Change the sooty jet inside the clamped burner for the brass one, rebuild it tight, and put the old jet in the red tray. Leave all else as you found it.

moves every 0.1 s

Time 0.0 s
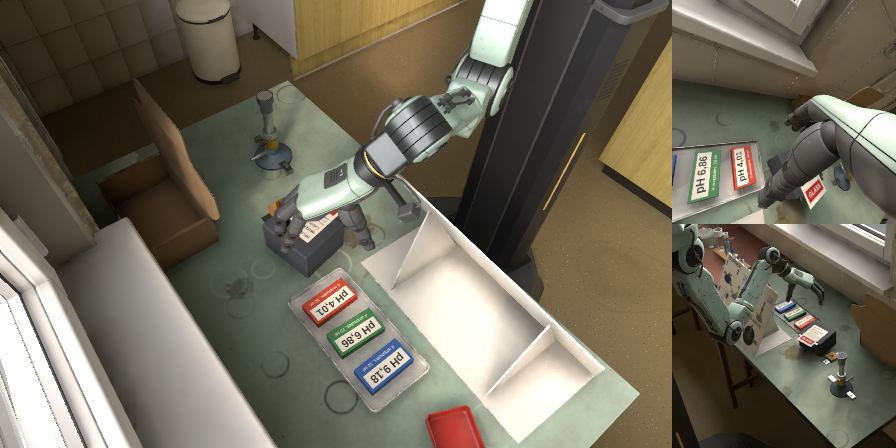C554 R495671366500600497400500503115t519487648i527625649m505626650r484626645e567648438

hold
R500497500
R500492500e500492500
R500487500e500485501
R500488500e500486501
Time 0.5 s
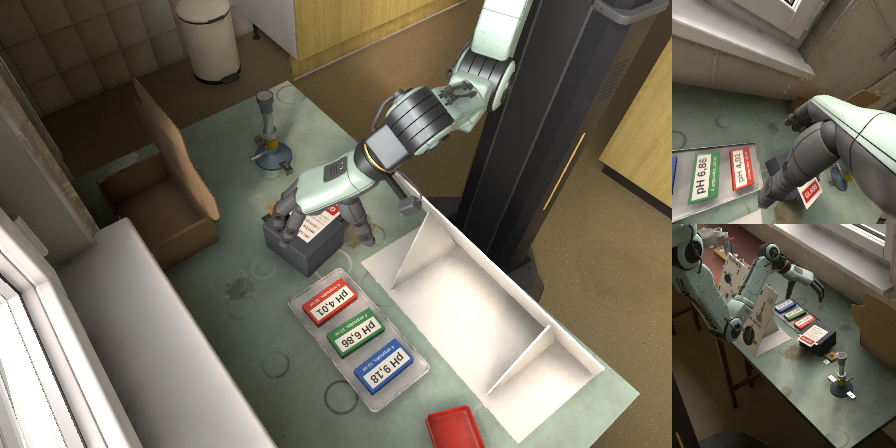C554 R495667366500600497400500503115t519487648i527625649m505626650r484626645e566644438

R500494500e500493500
hold
R500500500
hold
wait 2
Ri501500500r500492501
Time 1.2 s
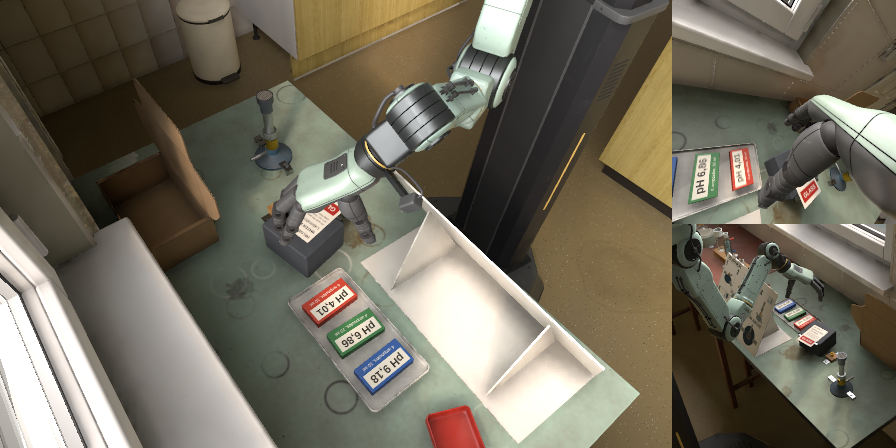C554 R495665366500600497400500503115t519487648i527625649m505626650r484626645e567643438

Ri502500500m501500500r500462497
Ri503500500m502500500r502429468
Rm503500500r502438444
Rr504469443
Rr501494467
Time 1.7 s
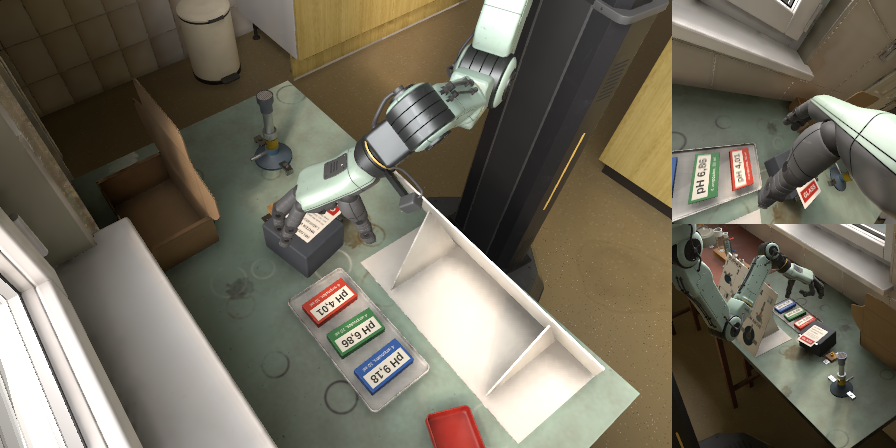C554 R495665366500600497400500503115t519487647i530625649m508626650r486549592e567643438

hold
hold
R494493506500500501500t500503501i500494501m500497500
R488488512t500506501i500491501m500493500
R479489521500499502500t500509501i500490500m500491500
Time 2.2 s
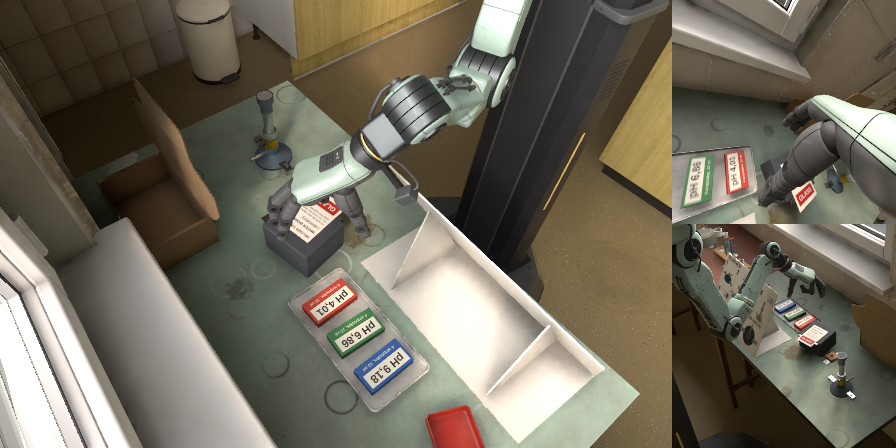C554 R493663368499600497400499503111t520490648i530619650m508622650r486549580e566643439

R470494528t500510500i500490500m500490500
R465496533500499502500t500510500i500490500m500490500
R463497535501499503500t500510500i500490500m500489500
R464498537501499503500t500510500i500490500m500489500
R466497539500500503500t500511500i500490500m500489500
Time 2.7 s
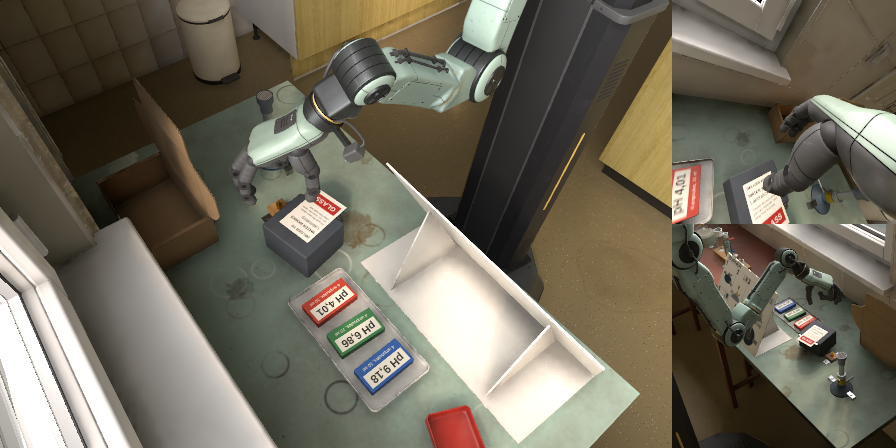C554 R473660386495600498400495500078t520506649i530602650m508605650r486549580e562643445

R470497541500500504500t500511500i500489500m500490500
R475498544501499504500t500510500i500489500m500490500
R480497547501499504500t500510500i500495500m500490500
R485497549501499504500t500508500i500496500m500495500
R491498550501499503500t500502500m500496500
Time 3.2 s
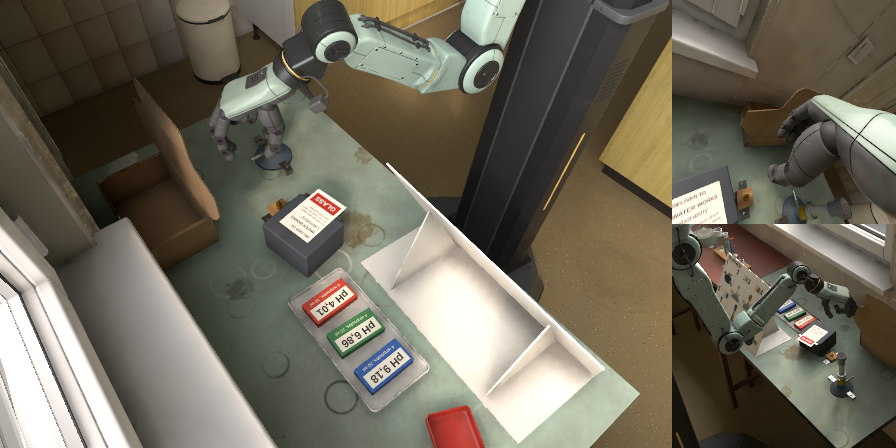C554 R460659408490599498401490499050t520521649i530589650m508590650r486549580e564645453

R496497551501499503500t500498500i500499500m500499500
R501497551501500503500t500505499i500497499m500496499r500500499
R505498551501500503500t500501500i501500500m500499500
R506498549501499503500t500502500i500499500m500499500
R506498546i500501500m500501500
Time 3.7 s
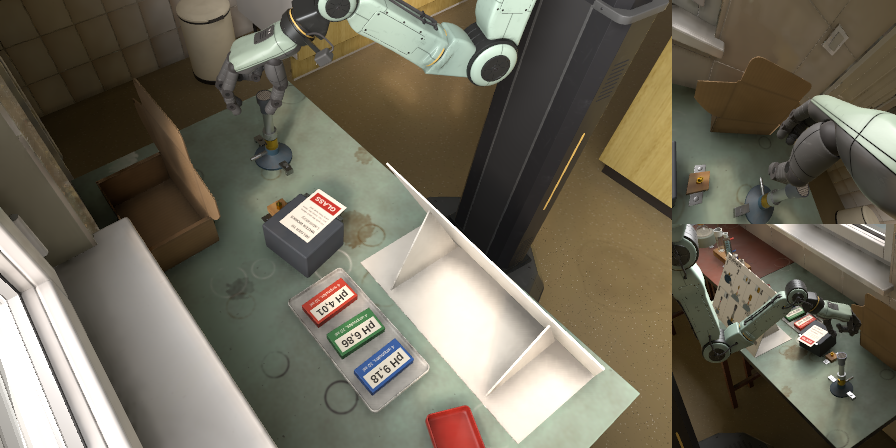C554 R460657440484599499401484496044t520524649i531587650m508587650r486549579e573646461

R506498539501500502500r500500501
R505499532501500502500
R503499524
R502499517500500501500
R502500509
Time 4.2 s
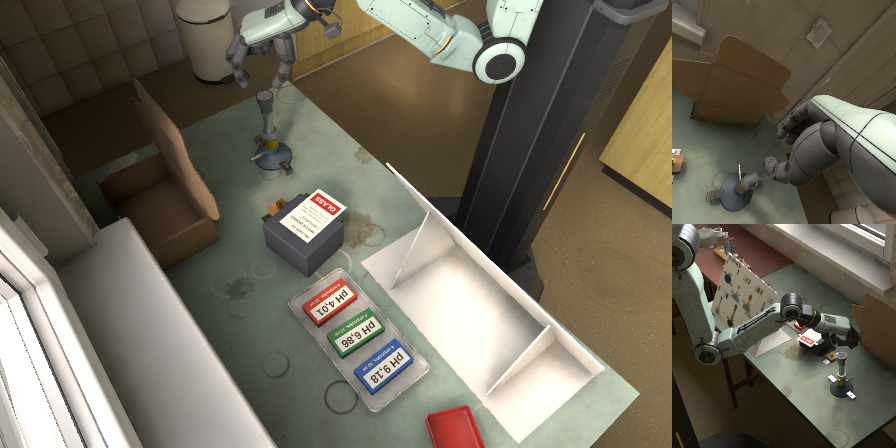C554 R462656455481598499402481496044t520524649i531587650m508588649r486549580e578646462

R501501503
hold
hold
hold
hold
R499500501501500495500
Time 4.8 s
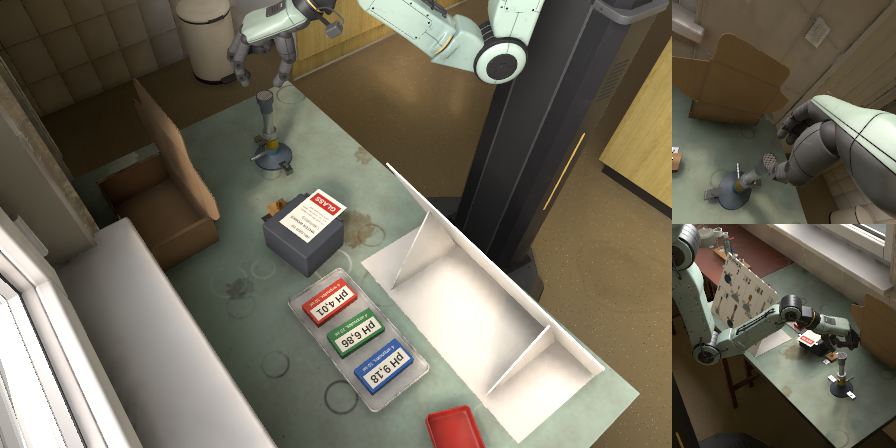C554 R462657457482598499402482496044t520524649i531587650m508588649r486549580e579646463

R499502501501500491500
R498504501501500490500
R499507501501500490500
R500515501500500492500
R500522500500500495500
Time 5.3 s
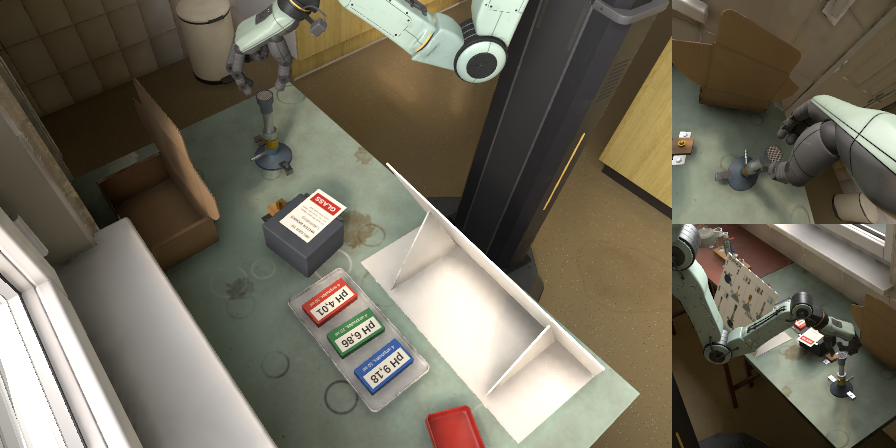C554 R462662458499600500400499496044t520524649i531587650m508588649r486549580e569646463

R500521500500500497500
R500517500
R500510500
hold
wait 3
Rt500503500i500497500m500497500
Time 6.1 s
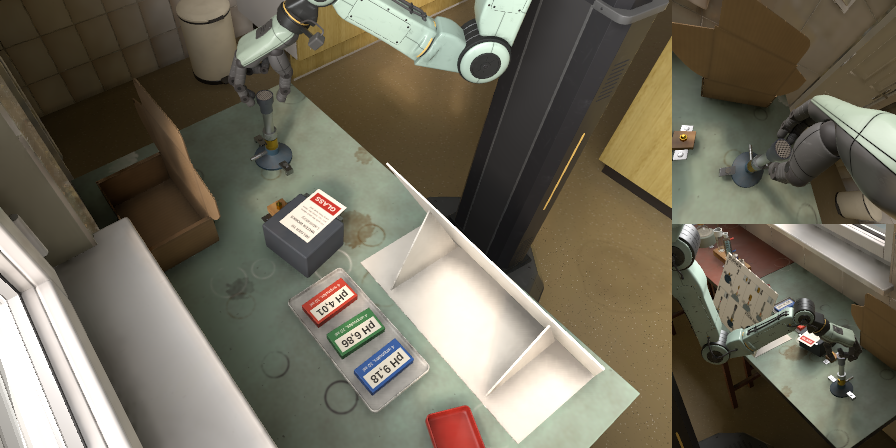C554 R462668458500600500400500496044t520524649i531587650m508588649r486549580e571646463

Rt500507500i500494500m500494500
R500500500t500510500i500491500m500491500
Rt500511500i500490500m500490500
R499501500t500507500i500499500
Rt501514496i499494498m500495498r500500498
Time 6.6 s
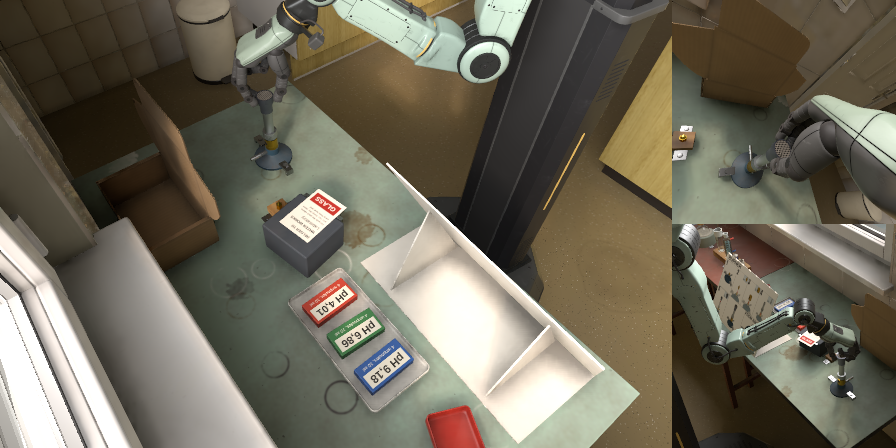C554 R462668458500600500400500496029t520531650i531580650m508579650r486549580e571646463

Rt503531488i498487495m499489494r500500496
R500500500t505542481i497480493m499483491
R499494500t505540483r500500496
R499487500500501501500t505541483i497477493m499481492r500500497
R499477500500502501500r500500497
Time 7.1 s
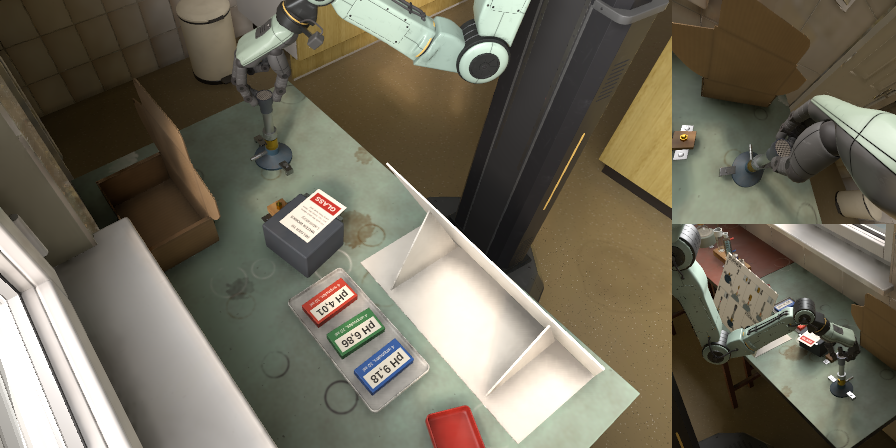C554 R462668458501600500400501496026t520534648i531580650m507578649r486549574e570646463

R499469499500502501500r500501497
R498474499500503500500
R495485497500505500500r500501497
R491499495500508500500
R488513494500510499500t505541482r500501497
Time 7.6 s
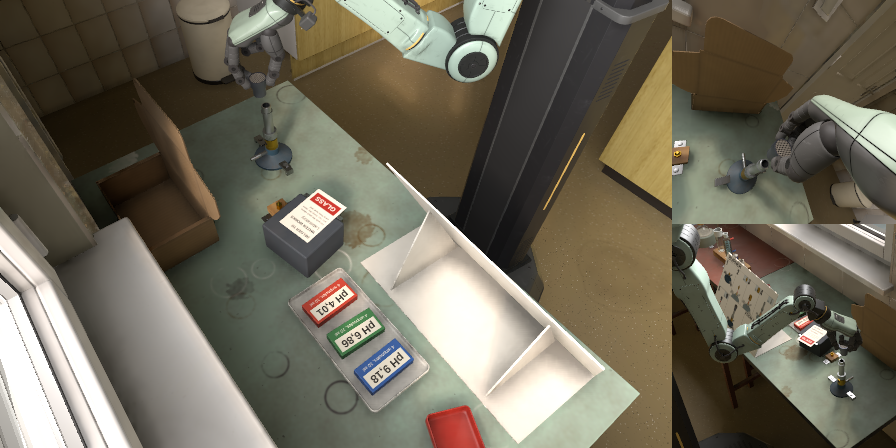C554 R460658456500600500400500505025t520534648i531580650m507578649r486550570e564645462

R485526491500512500500
R483536490500514501500
R481543489500515500500i497477492r500501499
R480545489500515500500
R480544489500514501500
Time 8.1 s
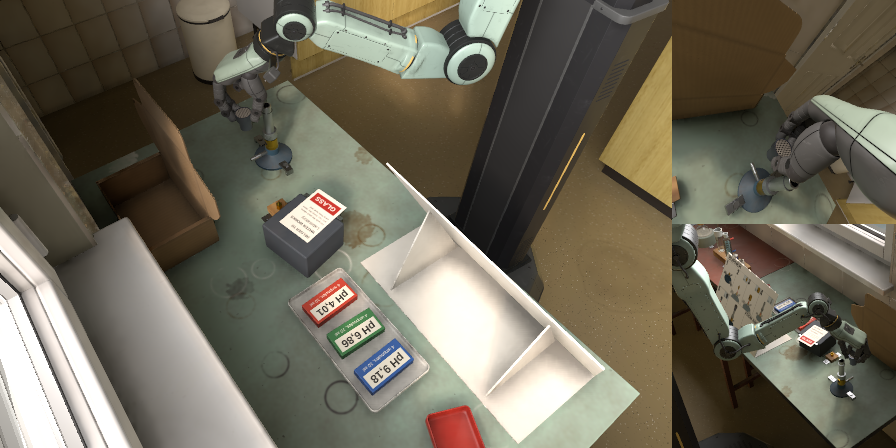C554 R450678451501600500405501531025t520535648i531580650m507578649r486551568e561644459

R481542490500514501500
R484537491500513501500
R487533492500511501500
R489528493500508501500
R492524496500506501500
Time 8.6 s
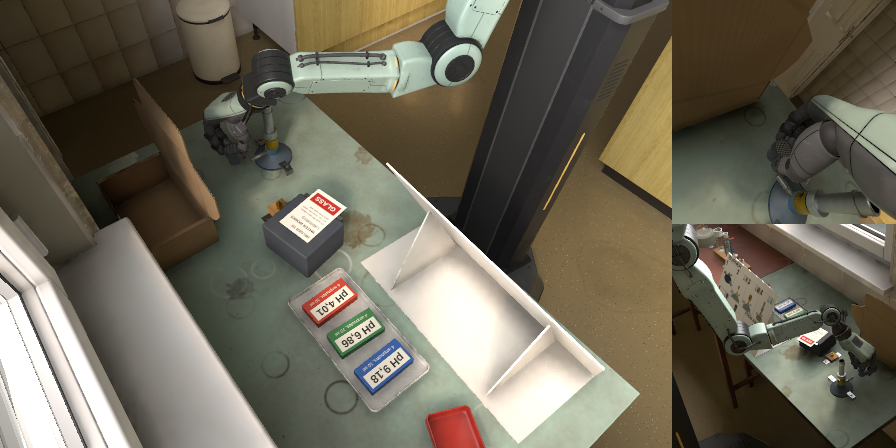C554 R441698446500600500414500552025t520535648i531580650m507578649r486552567e553642455

R496519498
R499514499500501500500
R499507500
hold
hold
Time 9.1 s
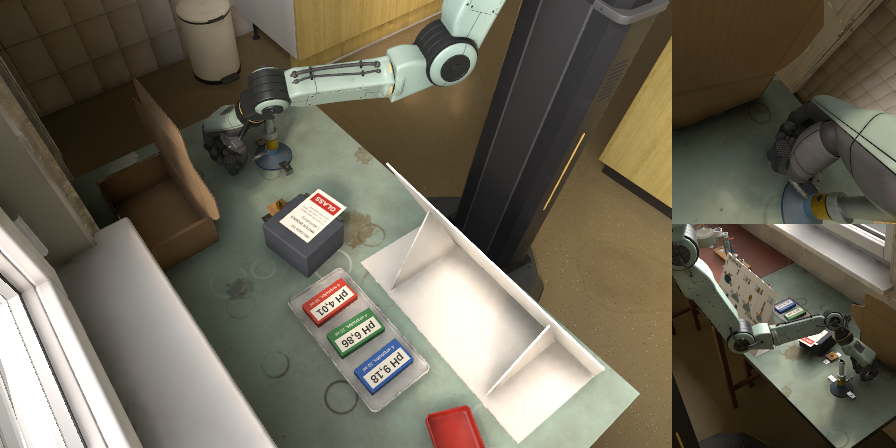C554 R440704445500600500416500554025t519535648i531580650m507578649r486552567e551642455

hold
hold
Rt502521494i498488497m501491497
Rt499500500i500499500m500499500
Rt500499500i500501500m499500500
Rm499501500
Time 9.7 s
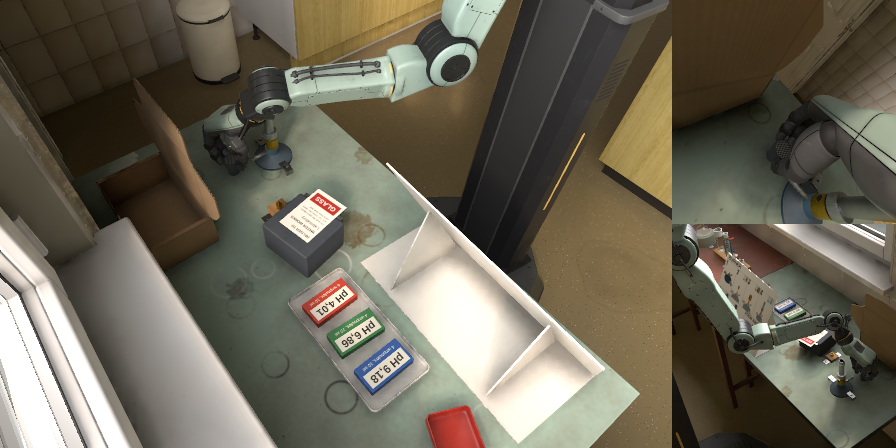C554 R440704446500600500416500554029t519531649i531580650m507579649r486552567e551642455

Ri500501500
Rt500500499i500501500m500501500
Rt500496500i500505500m500505500r500500501
Rt501493500i500507500m501508500r500498505
Rt501495500i500504500m502506500r500497508
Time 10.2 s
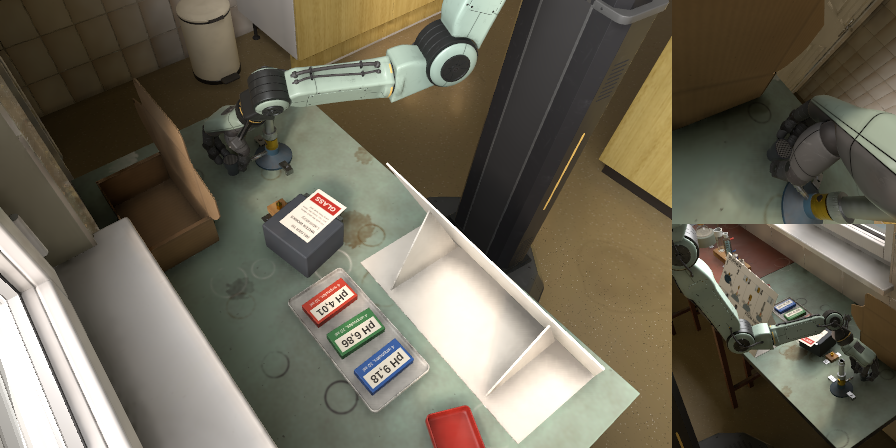C554 R440704446500600500416500554041t519527648i531587650m507586650r486550571e551642455

R500497500500501500500t500498500i499500500m502502500r500497508
R501486500500503500500m501499500r500499506
R502473501500505500500r500500504
R509464505500509500500
R518460509500513500500
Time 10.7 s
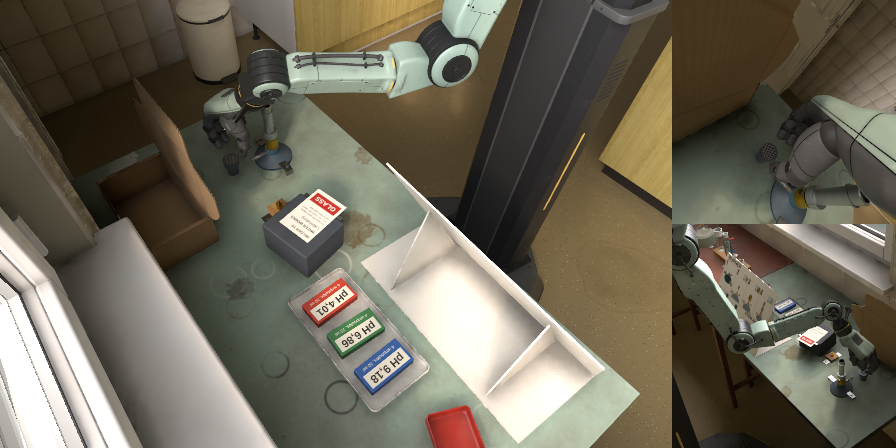C554 R443691447499600500423500563041t519526648i530586650m508586650r486548579e552642454

R525460512500515500500
R528461514501517499500
R529463515501518499500
R528465515500518499500
R524474513500517498500
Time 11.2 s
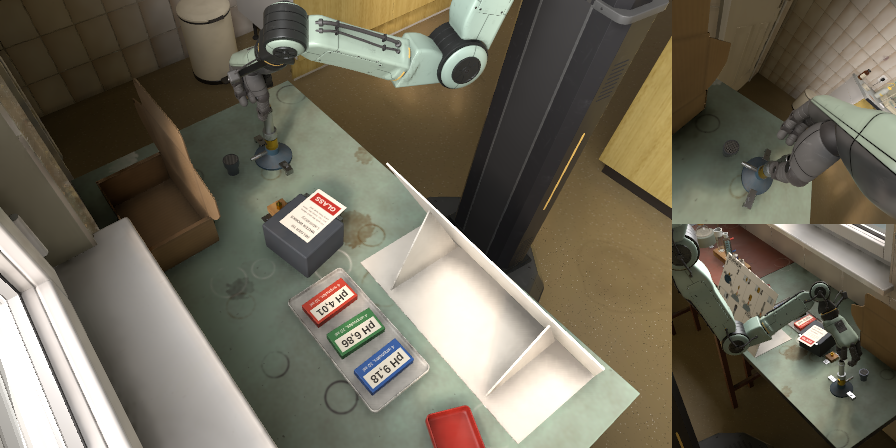C554 R458671455499600500447499585041t519526648i530586650m508586650r486548579e556643455

R518485510500515498500
R510499506501513499500
R504512502501513499500
R501523501500514499500
R500529500500516500500
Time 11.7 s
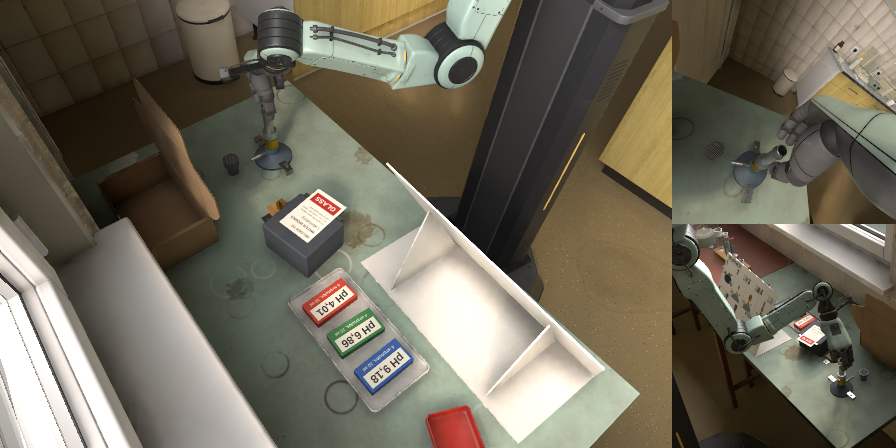C554 R462675457500600500472500596041t519526648i530586650m508586650r486548579e554643454

R500531500500517500500
R500530500500516500500
R500527500500514500500
R500523500500512500500
R501518500500510500500
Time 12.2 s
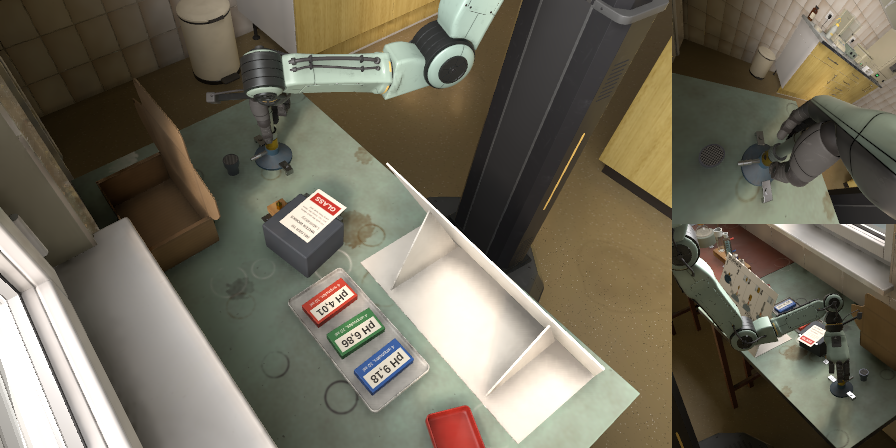C554 R462691457500600501499499600041t519526648i530586650m508586650r486548579e549641452

R500512500500507500500
R500506500
R500502500500501500500
hold
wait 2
Rt500503500i501496499m500497500
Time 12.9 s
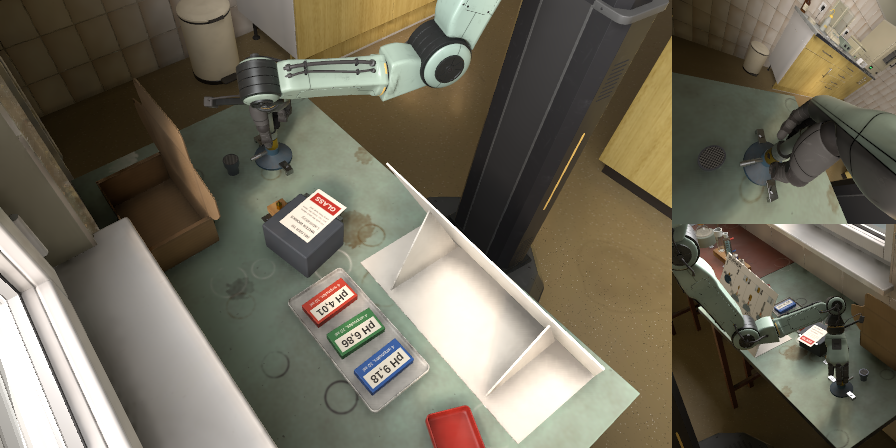C554 R462693457499600501504499600041t519526648i530586650m508586650r486548579e547640452

R500500500499500499500t500506500i501492499m500494500
R500499500t500509500i500490500m500491500
R500499500500499500500t500510500i500490500m500490500
R500499500t500510500i500491500m500490500
Rt501505499i499497499m500498499
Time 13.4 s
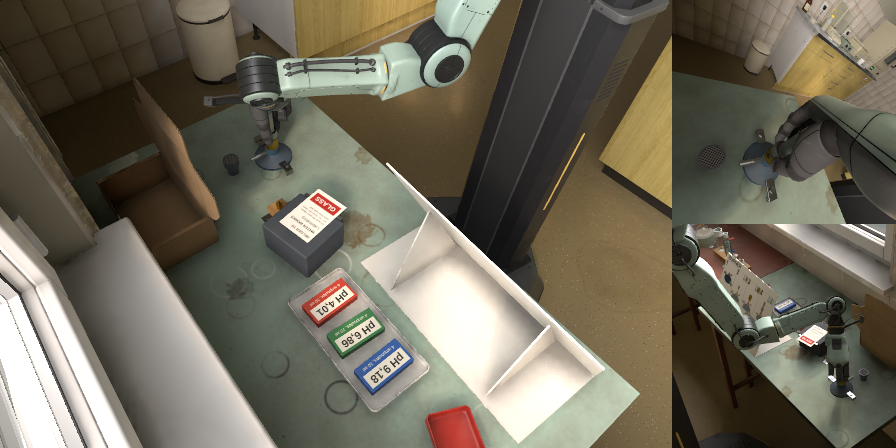C554 R462693457500600500503500600023t519534649i531576651m508576651r486548579e547640452

Rt502521493i498490496m499491495r500500498
R500500500500497500500t504535485i497483493m499484491r500500496
R500500500499481500500t504539482i497480492m499482491
R500499500499464500500t504540482i497478492m499481491r500500497
R500499501500458501500t502539483r500500497
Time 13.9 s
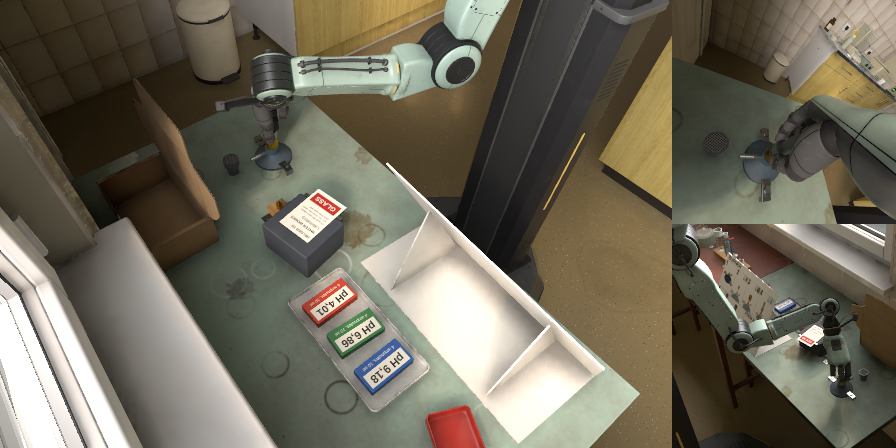C554 R462693457501600499475501597019t524537648i531576650m507574649r486548575e555643454

R499499501500459501500m500482492r500501497
R499499500500461501500t498539483r500501497
R499499500500464501500t498539483r500501497
R500499501500467501500
R500499501499469501500r500501497
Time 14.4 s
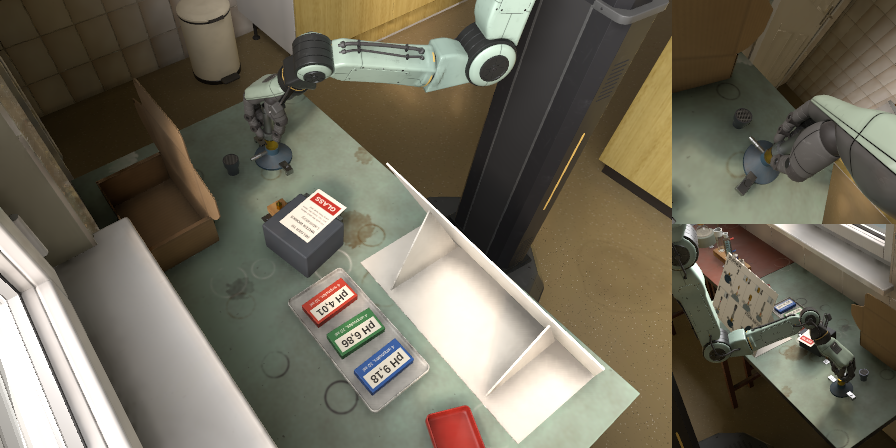C554 R462693457501600500417501556019t521536648i533574650m507574649r486550570e573646461

R500499501499470501500
R500499501500472500500
R500499501500473500500t501539483r500501499
R500499501499473500500
R500499501499473500500
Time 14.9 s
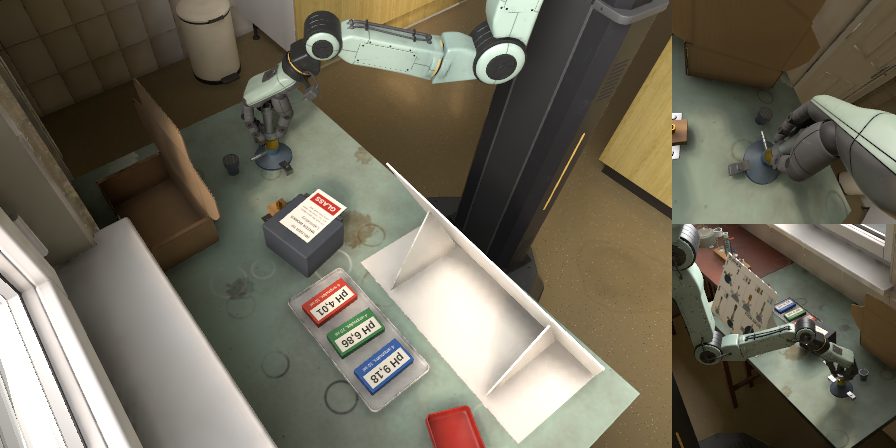C554 R462693457501600500400501505019t521536648i533574650m507575649r486551568e578646462

R500499501500472500500
R500499501500472500500
R499499501499473500500
R499499501499472500500
R499499501499469499500
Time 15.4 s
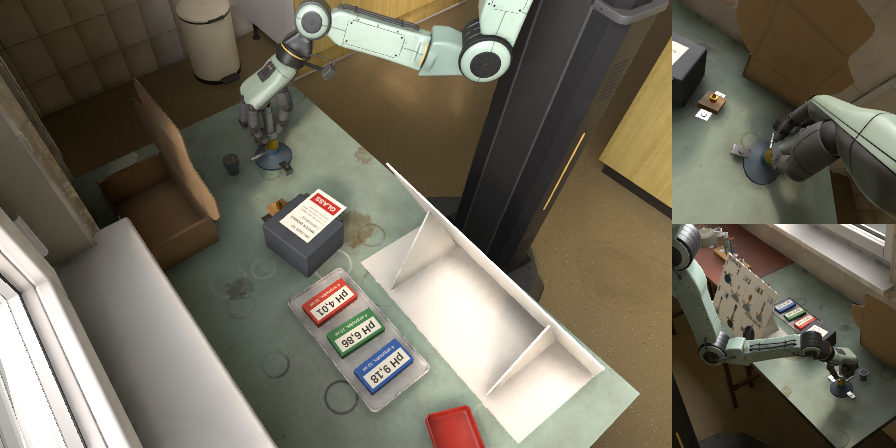C554 R462693457500600500409500458019t521536648i533574650m507575649r486551568e571646464

R499499501499467499500t500539483
R499499501500465499500
R499499500500462499500
R499499500499459499500
R499499501499457499500
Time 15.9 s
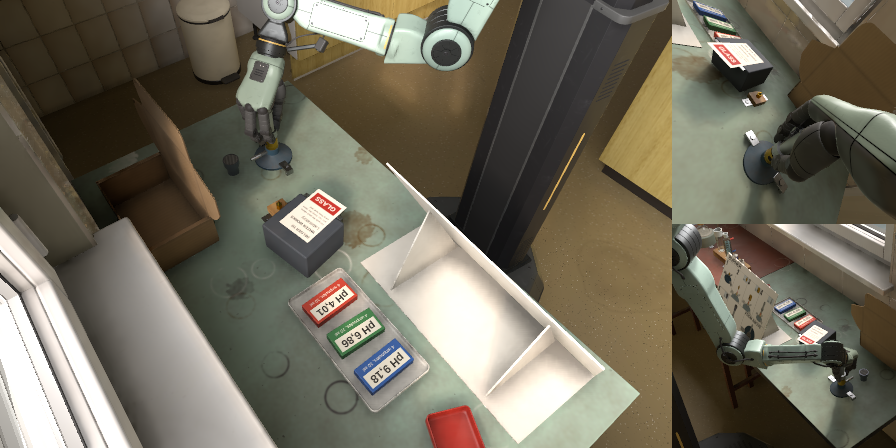C554 R462693458500600500463500407019t520537648i533574650m507575649r486551568e552642469

R499499500500454499500
R499499500500462499500
R499499500500481499500
hold
R499499500500499499500
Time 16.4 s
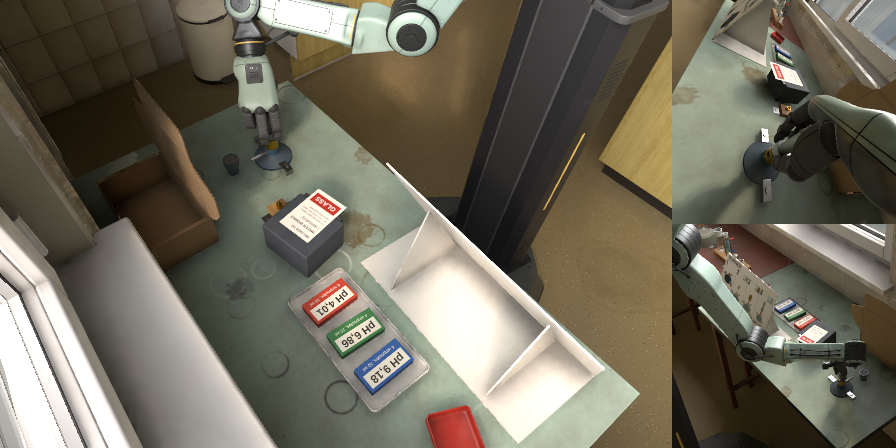C554 R462693458499600499514500401019t520537648i533574650m507575649r486551568e537636471

hold
hold
R500500500500500500500t501538483i494478491
hold
R499500500
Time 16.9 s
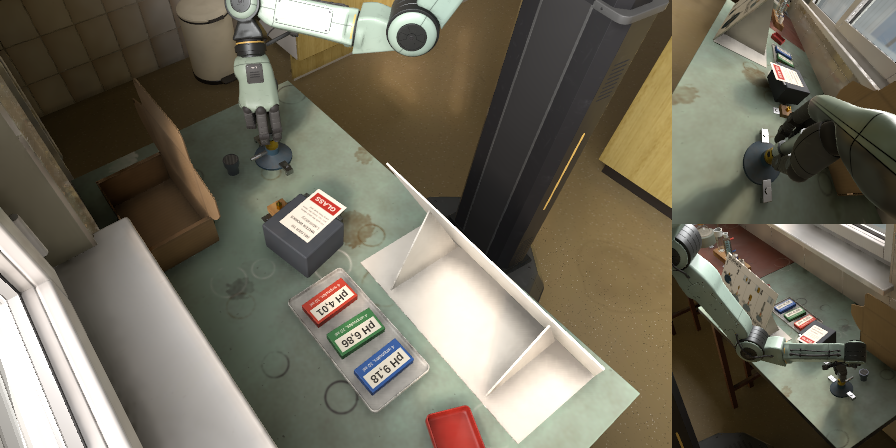C554 R462693458499600499514499401019t519537648i531575650m507575649r486551568e537636471

hold
Rt500526491i498485495m500487495
Rt500506498i499496499m500497499
R499499499501501498500t500499500i500501500m500501500
hold
Ri499500500m500501500
Rt499500500i499500500
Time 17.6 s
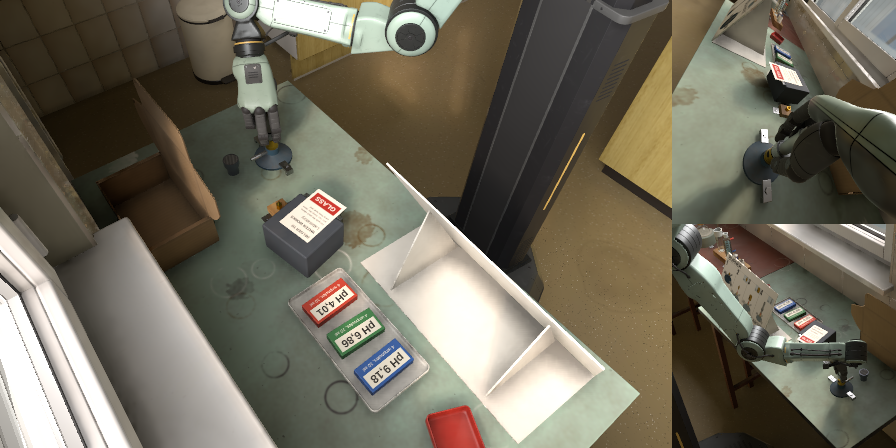C554 R462693458500600500514500401024t520534648i531577650m506577650r486551568e537636471

R500499500500506500500t499497500i500503500m500504500
R500500500500523500500t499493500i500507500m501508500r500498504
R501501500500539500500i500508499r500497507
R502500500500544500500t500497500i500504500m501503500r500497508
R502499500500543500500t501500500m501500500r500499507
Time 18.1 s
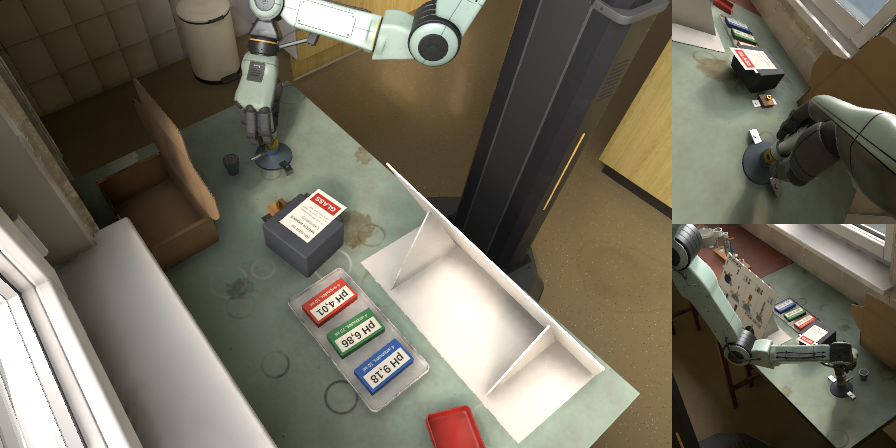C554 R462692458500600500465500406039t519527648i531585650m507585650r486548574e551642469

R502500499500541500500i500499500r500500505
R501501499500537500500
R501501499500534500500
R501500499500533500500
R501500500501531500500
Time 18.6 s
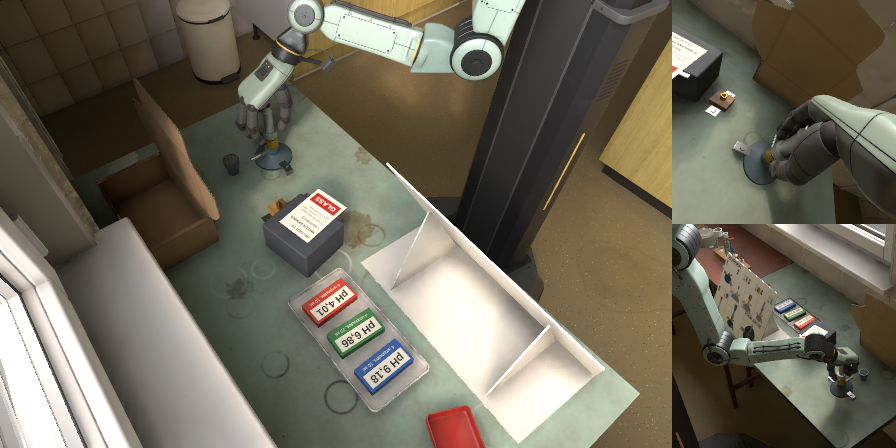C554 R462692457501600499416500446037t519528648i531584650m508584650r486548579e570646464

R501500500501529501500
R500501499500527501500
R500501499500527500500
R500500499501527500500
R500500499501527500500
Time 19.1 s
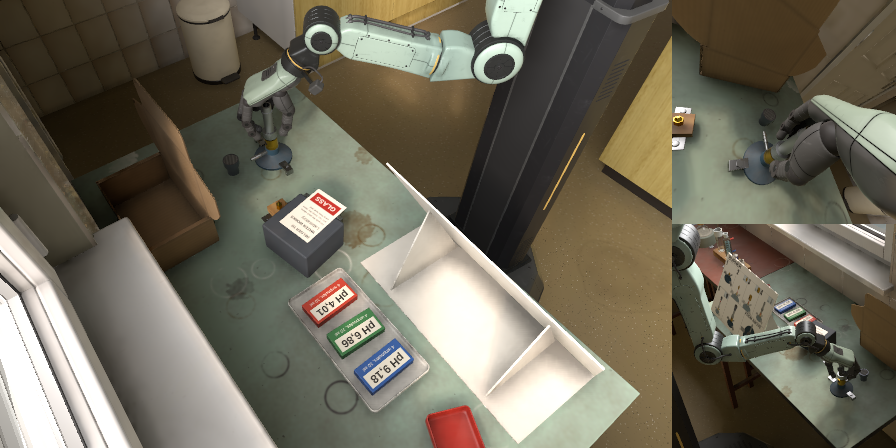C554 R462692457500600499400500504037t519528648i531584650m508584650r486548579e578646462

R501500499500527500500
R501500500500528500500
R500501500500529500500
R499501499500530499500
R499500499501531499500
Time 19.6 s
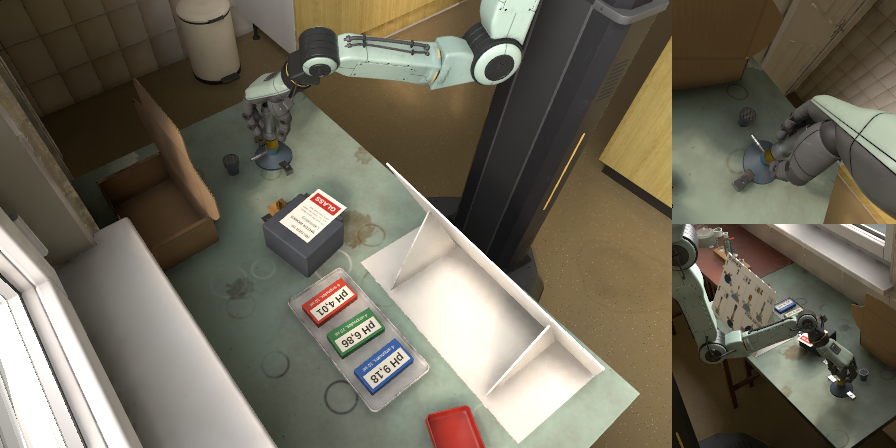C554 R462692457500600499417500556037t519528648i531584650m508584650r486548579e574646461

R499500499501533499500
R500500499500536499500
R500500500500538499500
R499500500500541499500
R499500499500543499500
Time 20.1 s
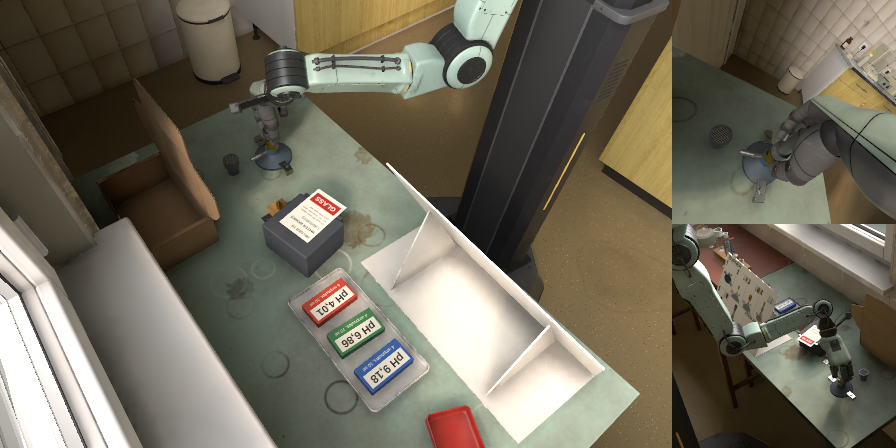C554 R462692457499600500474500597037t519528648i531584650m508584650r486548579e556643455

R499500499500533499500
hold
R501500500499503499500
hold
R500499500500500499500t500499500
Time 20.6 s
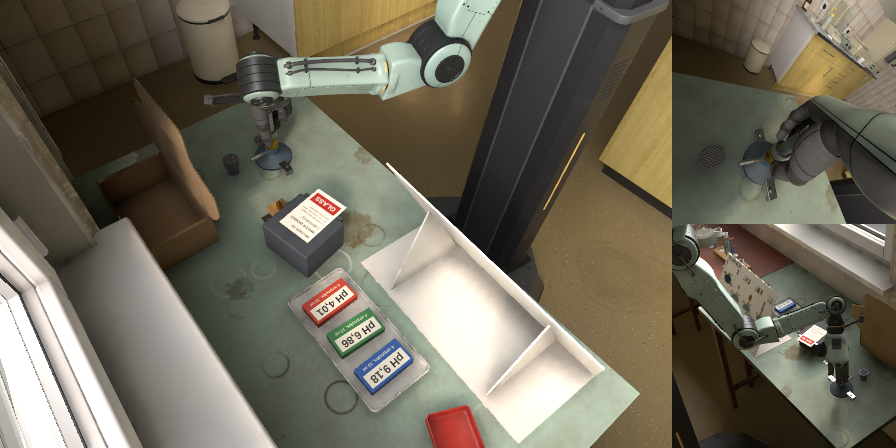C554 R462692457500600499504501600037t519528648i531584650m508584650r486548579e547640452

R499500500t500503500i500497500m500496500
Rt500507500i500493500m500493500
Rt500510500i500490500m500490500
R501500501t500509500i500495500m500495500
Rt500498500m500500499
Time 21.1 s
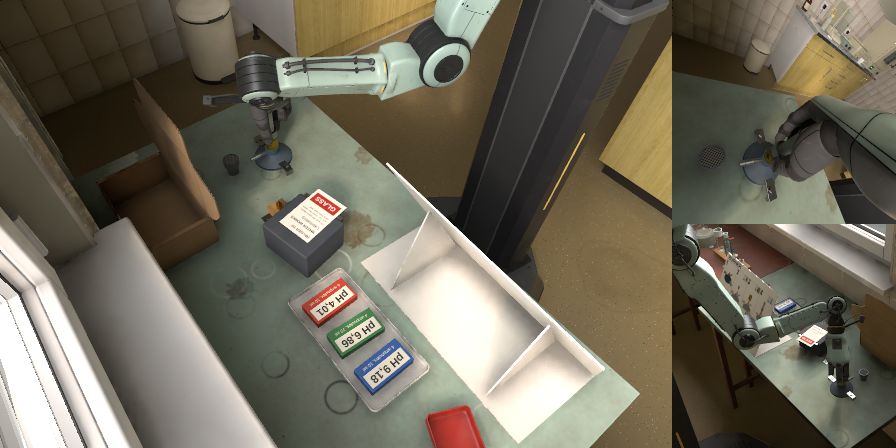C554 R462692457500600500504500600024t520534649i531577650m508577651r486548579e547640452

Rt501509497i499495498m500495497r500500499
R500500500500488500500t502520494i498490497m499490496r500500497
R500499500500469500500t502528491i498487496m499487495r500500496
R501499500500459500500t502526491
R501499500500459501500t502527491i498487496r500500497
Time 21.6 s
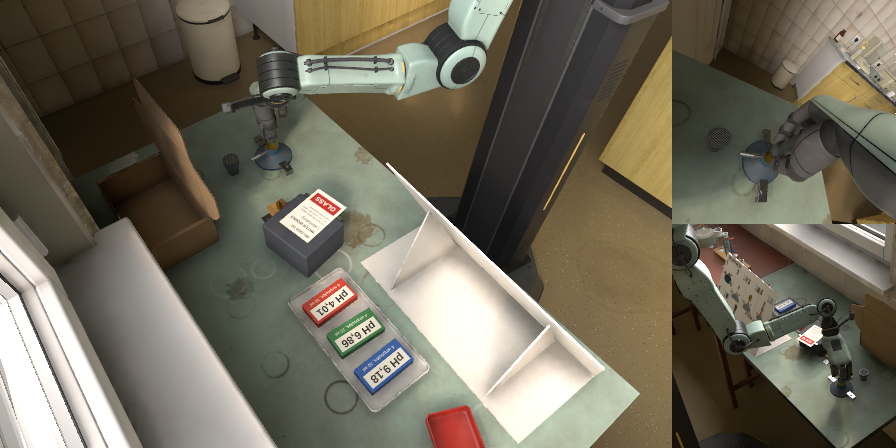C554 R462693457501600500473501596021t520535648i531576650m507575649r486548576e558644455

R501499501499461501500r500500497
R501498501499463500500t501526491r500501497
R501498501500466501500r500501497
R501498501500469501500
R501498501499470501500r500501497
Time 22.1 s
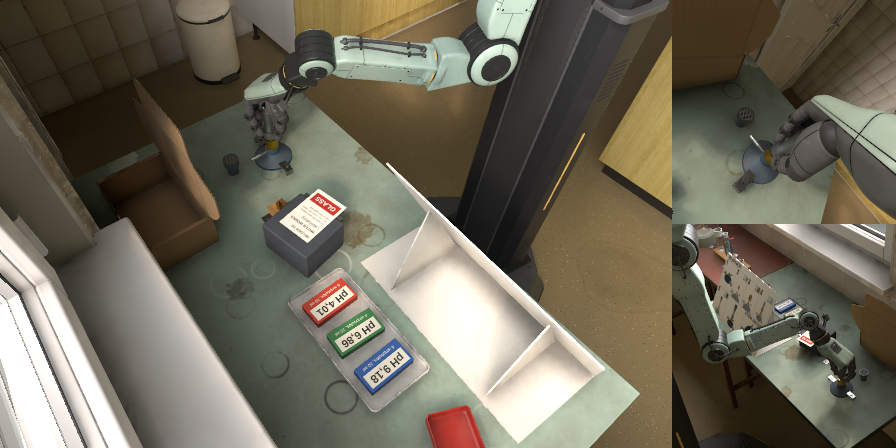C554 R462692457501600501414501550021t521536648i531576650m507575649r486549571e574646461

R500498501499471501500
R500498501499472501500
R500497501499472500500r500502498
R500497501499472500500
R500497501499473500500
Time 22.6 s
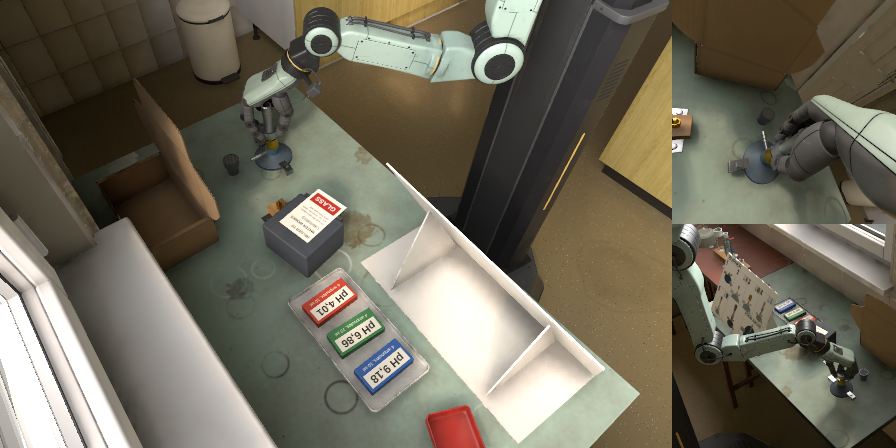C554 R462692457501600500400501498021t521536648i531576650m507575649r486552567e577646462

R500497501499473500500
R500497501499472500500
R500497501499471500500
R500497500499469500500t500525491
R500496500499467500500
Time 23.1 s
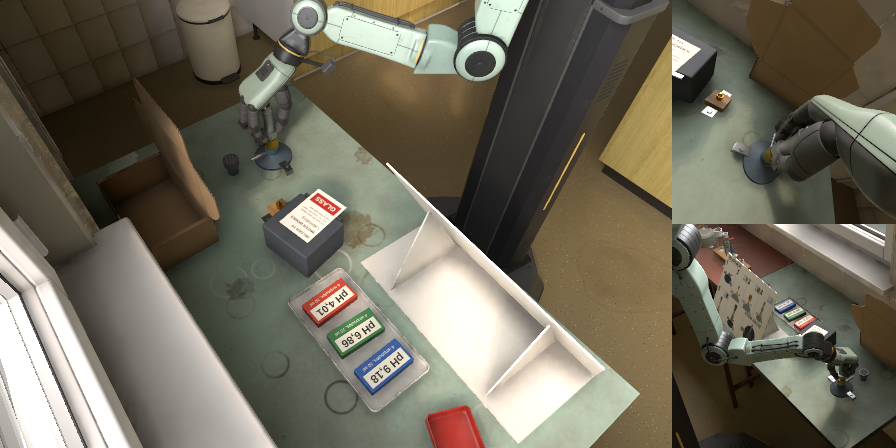C554 R462692458500600500416500445020t520536648i531576650m507576649r486552567e569646464

R500496501499466499500
R500496501500462499500
R500496501500459500500
R500496501499456499500
R499496500499454499500
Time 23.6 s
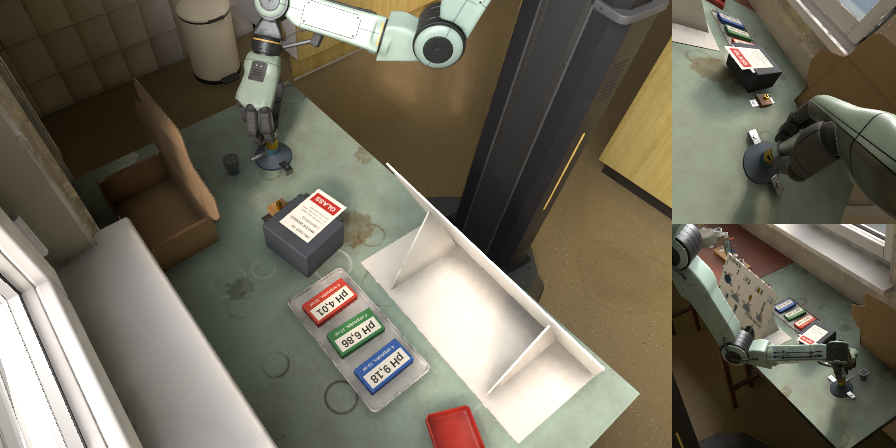C554 R462692458500600500476500403021t519536648i531576650m507576649r486552567e548641470

R499495500499460499500
R500495500500477499500
hold
hold
R500497500t500523493i498487496m500489496
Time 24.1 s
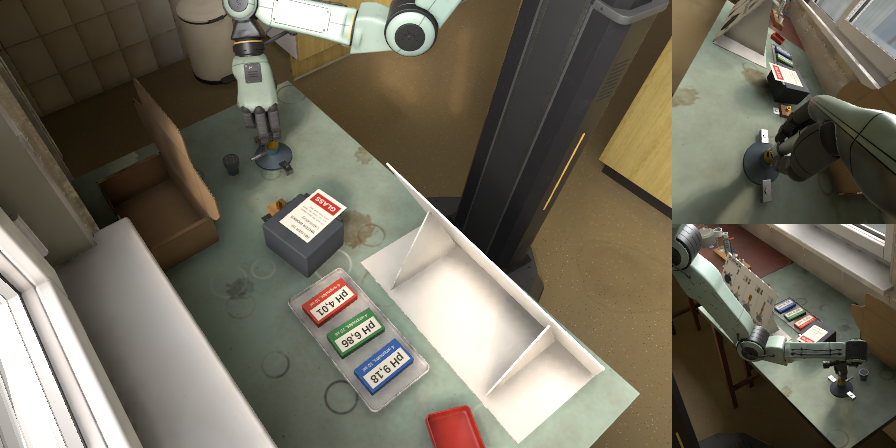C554 R462692458501600500514500401021t519536648i531576650m507576649r486552567e537636471

R500498500t500510497i499494498m500495498
Rt500500499i500501500m499500500
R500498500500503500500t500499500m500501500
R500499500500520500500i500501500
R501500500500538500500t501500500m500501500
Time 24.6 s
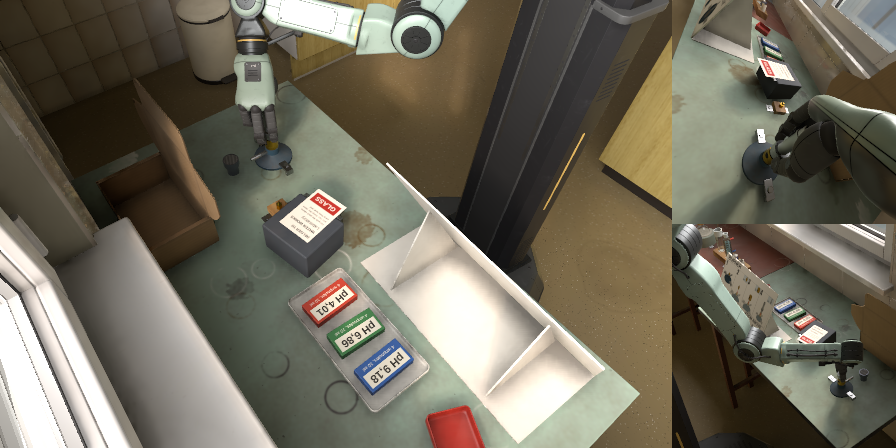C554 R462692458501600500501500400025t519534648i531578650m507577650r486552567e540637471

R502500500500544500500t500499500i500501500m500502500
R502500500500543500500t500495500i499505500m500505500r500499502
R501501500501541500500t500494500i499506500m501506500r500498506
R500501499501537500500t500496500r500499506
R501501499501534501500r500499507
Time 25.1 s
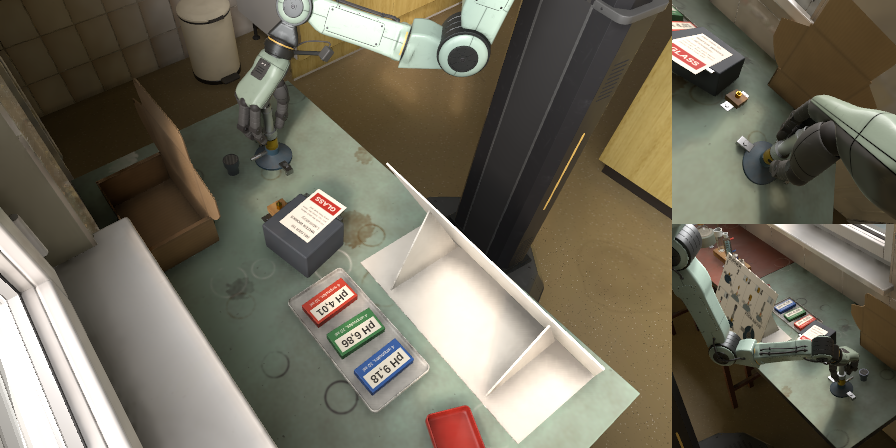C554 R462692458502600500425501434037t519528648i530584650m508584650r486550573e563645466

R501501500501533501500r500499506
R501501500500531501500r500498505
R501501499500529501500
R501501499501528500500
R500501499501527500500r500500501
